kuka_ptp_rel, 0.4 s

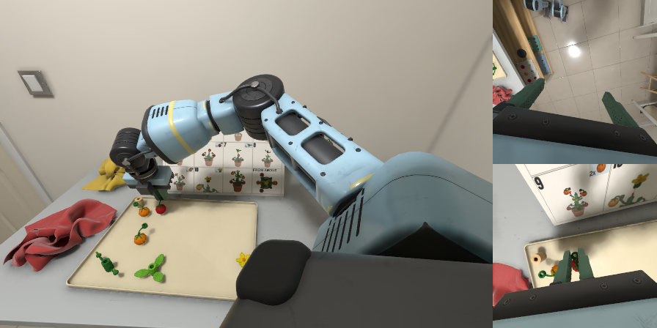R joints -40 143 53 78 -87 73 101, 634 -357 55, 14 -28 -95, -89 -46 0, 13. L joints 19 138 37 90 139 -104 28, 412 339 411, 0 0 -100, 0 100 0, 110. Torso joints 361. Base. Head -60 32. Camera 175 -78 464, 42 -74 -53, -87 -50 0

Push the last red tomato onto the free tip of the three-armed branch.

R: PTP_REL {A1 6.35, A2 -3.06, A3 2.01, A4 2.26, A5 2.70, A6 6.17, A7 -3.05}
R: GRIP(0.3)
L: PTP_REL {A1 0.01, A2 0.06, A3 0.03, A4 -0.06, A5 0.03, A6 -0.04, A7 0.00}
